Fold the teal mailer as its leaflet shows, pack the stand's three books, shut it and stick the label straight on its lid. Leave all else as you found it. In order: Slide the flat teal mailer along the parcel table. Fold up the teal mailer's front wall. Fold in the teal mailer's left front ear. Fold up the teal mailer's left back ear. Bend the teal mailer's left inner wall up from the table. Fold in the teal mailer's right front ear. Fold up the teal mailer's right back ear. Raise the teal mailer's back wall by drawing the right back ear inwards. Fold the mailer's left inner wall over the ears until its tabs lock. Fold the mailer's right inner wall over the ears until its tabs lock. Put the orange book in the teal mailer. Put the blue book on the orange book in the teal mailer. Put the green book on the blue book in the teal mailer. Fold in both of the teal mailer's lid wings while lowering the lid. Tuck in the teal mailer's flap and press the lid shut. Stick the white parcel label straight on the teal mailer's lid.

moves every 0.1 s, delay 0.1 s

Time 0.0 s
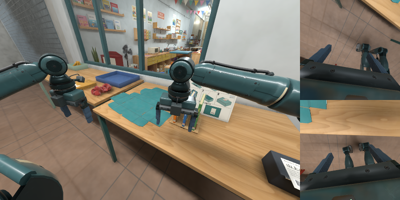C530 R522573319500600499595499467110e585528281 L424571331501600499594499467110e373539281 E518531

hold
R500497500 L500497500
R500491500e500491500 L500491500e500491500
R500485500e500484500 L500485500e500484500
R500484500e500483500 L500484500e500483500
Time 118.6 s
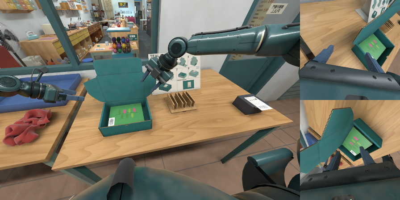C541 R497568352445582517566555448058e591512304 L407581353559560554573489433098e367546249 E489541

R520477506489523519500 L504492536514515494500
R515478509486520516497 L503496535508507497497
R507478515481514512500 L502498519
R497478521477508509497 L500500505501500500497
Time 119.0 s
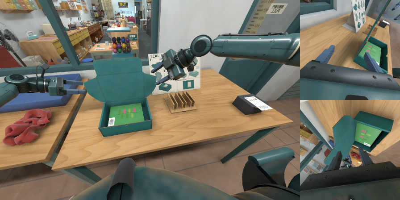C541 R505558355431567526525556421052e604516296 L408577366577541548553498415092e376554266 E489541

R487478525474502506500
R483480527473498504497 L500501500500500500497
R483481524476497503500e453507530
R486483521479498503497e454513526 L500500500500500501497
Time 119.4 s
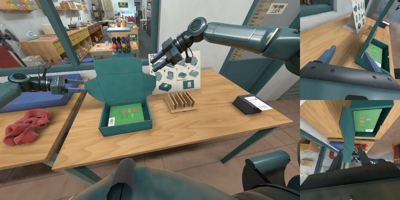C541 R501548366425566505516524404046e592517306 L408577367578541548553499415086e377554267 E489541

R488485519481499502500e451512522
R493491513488499501497 L500500500500500500497
hold
L500499500500500500497
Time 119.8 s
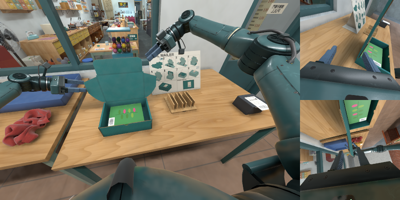C541 R496542373423562485518499402040e573521315 L408577367577541548553499415080e377554267 E489541

hold
L500500500500500500497
hold
L500500500500500500497
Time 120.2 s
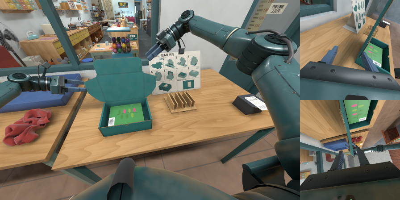C541 R496542373423562485518499402040e572521315 L408577367577541548553499415074e377554267 E489541

hold
L500500500500500500497
hold
L500500500500500500497
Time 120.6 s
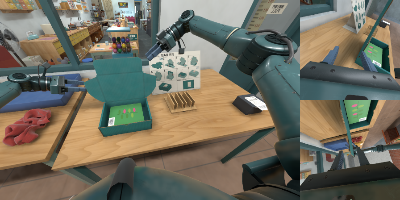C541 R496542374423562485518499402040e572521315 L408577367577541548553499415068e377554267 E489541

hold
L500500500500500500497
hold
L500500500500500500497
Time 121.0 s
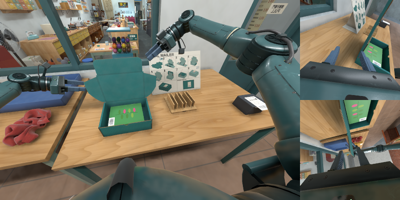C541 R496542374423562485518499402040e572521315 L408577367577541548553499415062e377554267 E489541

hold
L500500500500500500497
hold
L501500500500500500497
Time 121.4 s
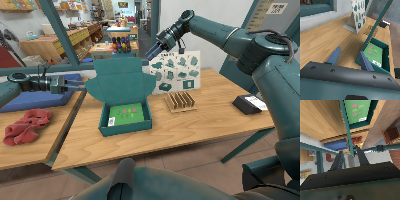C541 R496542374423562485518499402040e572521315 L408577367577541548553499415056e377554267 E489541

hold
L500501500500500500497
hold
L500500500500500500497
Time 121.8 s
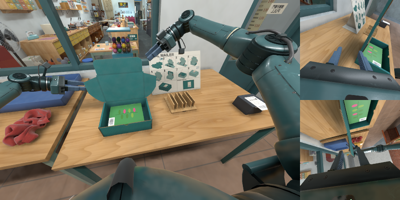C541 R496542374423562485518499402040e572521315 L408577367577541548553499415050e377554267 E489541

hold
L500500500500500500497
hold
L500500500500500500497
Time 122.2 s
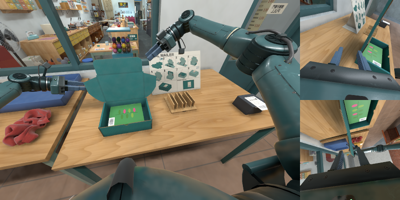C541 R496542374423562485518499402040e572521315 L408577367577541548553499415044e377554267 E489541

hold
L500500500500500500497
hold
L500500500500500500497
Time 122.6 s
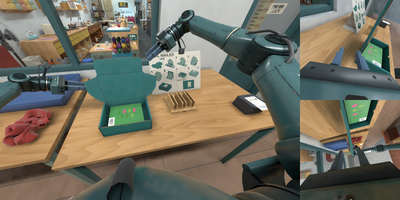C541 R496542374423562485518499402040e572521315 L408577367577541548553499415038e377554267 E489541

hold
R500500500500500500494 L500500500500500500495
R488509498499500500500e496509503
R472521496498500500485e488520507
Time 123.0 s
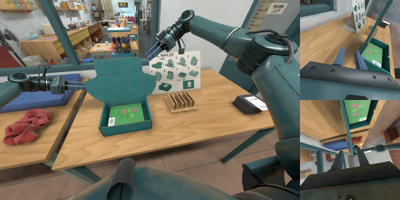C541 R496542374423562485518499402035e572521315 L408577367577541548553499415030e377554267 E489541

R467525496e485519507
R473521496500500500482e490514504
R484512496e495507502 L508499502499500500500
R493506498500500500489 L518500506
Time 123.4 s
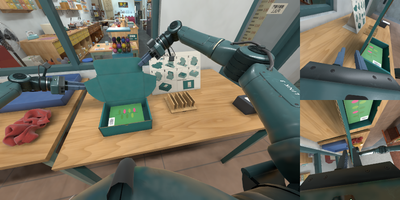C541 R484551372423562484518497402011e568528318 L408577367577541548553499415030e377554267 E489541

L518500504499500500500
L511500497499500500514
L507500487499505499500
R499501500500500500500 L509499479500511499526
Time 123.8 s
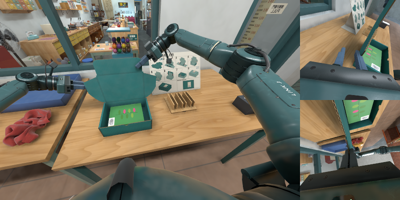C541 R482553371423562484518497402002e567529318 L415577368577542547553498415033e378554267 E489541

L517499479501516500500e501497502
L525500483500517500500
L532500490500518499500
L536500495500518499493
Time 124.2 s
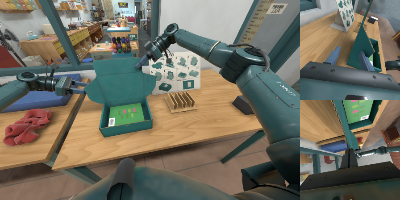C541 R482552371423562483519497402002e566529319 L421577360586541531535497406059e378554268 E489541

L535500500500512500500
L532500505500504500483
L528500508
L523501511500500500476
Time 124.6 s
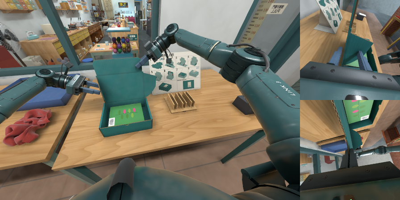C541 R482552371423562484518497402002e566529319 L436577359590541515517497402043e385555276 E489541

L517500512
R500501500500501500513 L512500512500499500473
R501500500 L506500510
R503498501500500500523 L503500508
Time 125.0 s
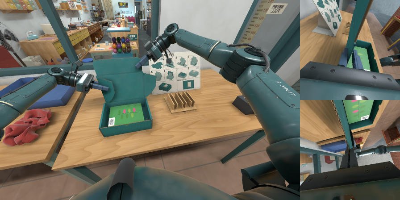C541 R482553371423562484518497402007e567529318 L443577363590541515517497402011e390555281 E489541

R514489503 L502500506
R528479507500501501500
R536493514500508505500
R536523521500516510500
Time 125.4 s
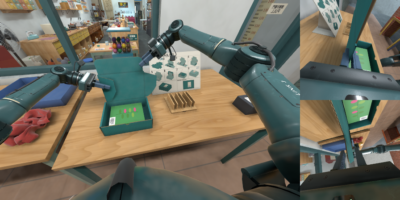C541 R489548373423561485517497402030e569527318 L444577365590540514516496401008e393555283 E489541

R536542525500521513500e551533484
R535545525500522514500e544533482 Le497496499
R524549515499517511500e529538486
R509553503499509506514e514538490
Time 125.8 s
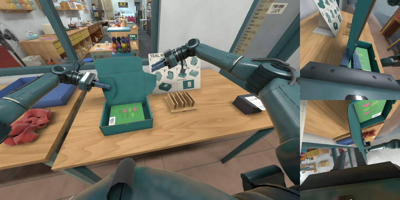C541 R504562382412547509489498401030e589539311 L444577365590540514516497401008e392554283 E489541

R500544488500499502500
R497516476501491501527
R491502472500485500500
R483501475500483500500
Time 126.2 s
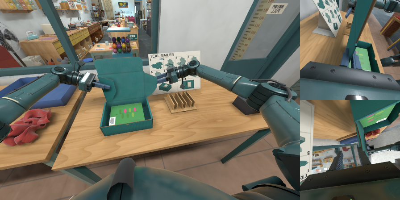C541 R506578378409541510487497401049e594551307 L444577365590540514516497401008e392554283 E489541

R475500479500482500500
R469500481500482500493
R468500484502487500500e474505511 L498500501502498501500
R470501486505495500479e488507504 L499500498505498501500
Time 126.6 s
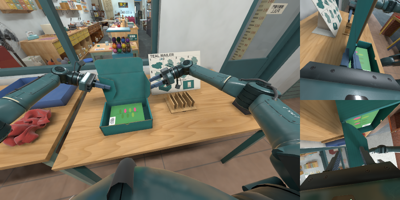C541 R497578369409540487513497401057e585553312 L444577365590541513516497401008e392554283 E489541

R474502486511499502500e501507498 L501501492512498502500
R477503483518499504476 L503502486518498503500
R480505480524499505500 L504504482524497504500
R486507479528499505490 L505506479528497505500
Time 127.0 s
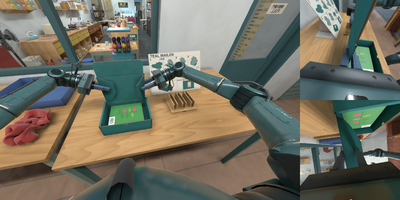C541 R486578364409540490517514402028e584556311 L444577361589541519515514402008e385556276 E489541

R492510478530499506490 L506510478531497505500
R497512479532500506491 L506513478533497505500e481518459
R500515479531500506495 L505515480531497504500e487518463
R501516483528500506490 L504515484528498503500e494521469
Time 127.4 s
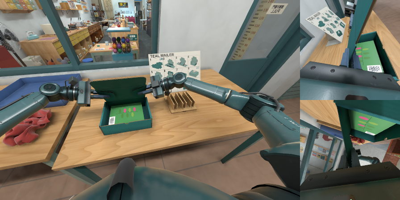C541 R483582355406534507514556419010e593563304 L447582350586535537512557419008e375563259 E489541

R500511489519500504500 L503510491519498502500
R499504495508500502500 L502502497
hold
L501498501
